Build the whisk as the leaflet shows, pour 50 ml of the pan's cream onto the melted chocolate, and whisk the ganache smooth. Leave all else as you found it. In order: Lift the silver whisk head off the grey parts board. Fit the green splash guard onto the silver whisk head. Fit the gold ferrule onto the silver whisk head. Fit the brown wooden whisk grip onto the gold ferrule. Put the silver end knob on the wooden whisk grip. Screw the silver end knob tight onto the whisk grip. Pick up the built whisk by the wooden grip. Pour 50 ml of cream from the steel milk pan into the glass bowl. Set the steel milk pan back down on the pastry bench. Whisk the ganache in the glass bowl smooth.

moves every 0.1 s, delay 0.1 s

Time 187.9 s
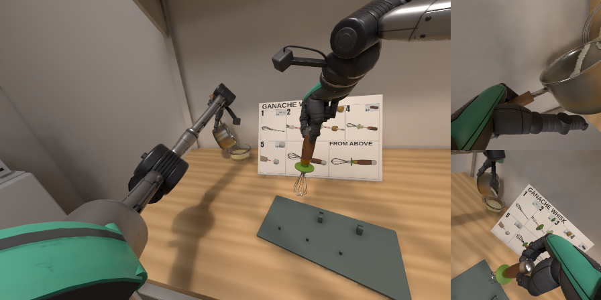C528 R548546342496600499515501599017t515530624i523561625m506562625r490543556l478542551e576509239 L475552440424548544451501413024t592505597i519467577m506464565r491464559l483471566e456552330 E542519

hold
hold
hold
hold
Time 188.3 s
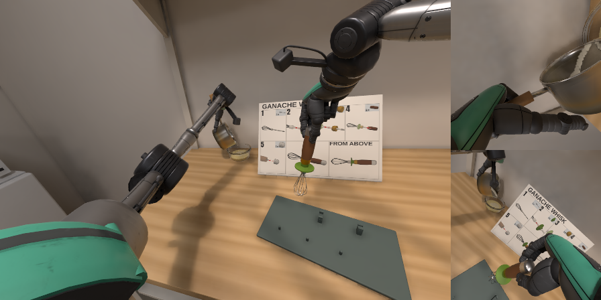C528 R548546342496600499515501599017t515530624i523561625m506562625r490543556l478542551e576509239 L475552440424548544451501413024t592505597i519467577m506464565r491464559l483471566e456552330 E542519

hold
hold
hold
hold
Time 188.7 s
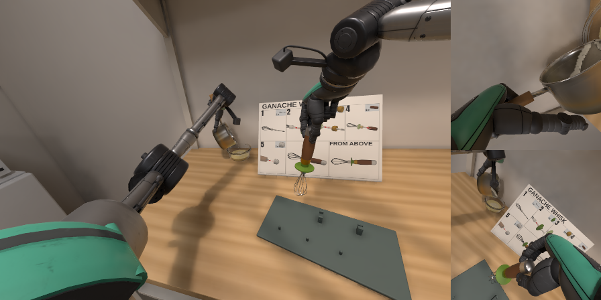C528 R548546342496600499515501599017t515530624i523561625m506562625r490543556l478542551e576509239 L475552440424548544451501413024t592505597i519467577m506464565r491464559l483471566e456552330 E542519

hold
hold
hold
hold
